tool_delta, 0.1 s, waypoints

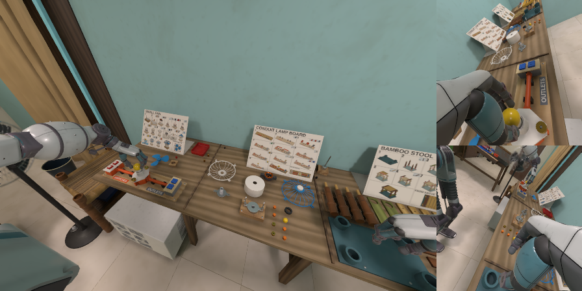R 551 531 183, 1 100 0, -91 1 41, 27, tips 21 25 154, 22 91 155, 9 55 92. L -488 613 625, 0 100 1, -98 0 -19, 39, tips 21 -28 153, 34 -87 154, 9 -88 155. Base. Camera 1551, 0 60 80, 100 0 0

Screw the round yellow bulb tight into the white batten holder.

R499500500500500500501t501500500i500500500m500500499 L500501500500500498514t500507500i500493500m500492500 B500499500
